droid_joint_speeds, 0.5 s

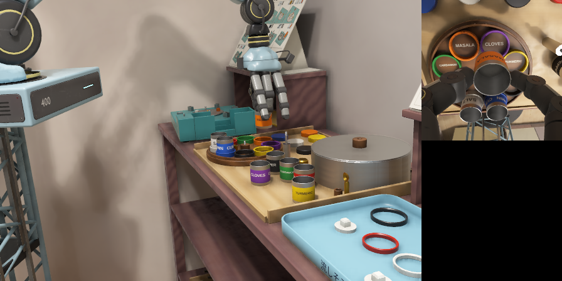R joints -55 41 -26 106 21 39 85, 592 357 137, 2 -7 -100, 39 -92 7, 40, tips 0 -33 176, 30 95 176, 0 31 178, -30 108 171. Torso joints 561. Camera 700 -925 402, -20 95 -26, 98 18 -7

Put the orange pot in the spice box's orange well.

[-0.09, 0.15, -0.01, -0.12, 0.08, 0.02, 0.25, 0.83, 0.000, 0.000, 0.000, 0.000, 0.000, 0.000, 0.000, 0.000, 0.000, 0.000, 0.000, 0.000, 0.000]
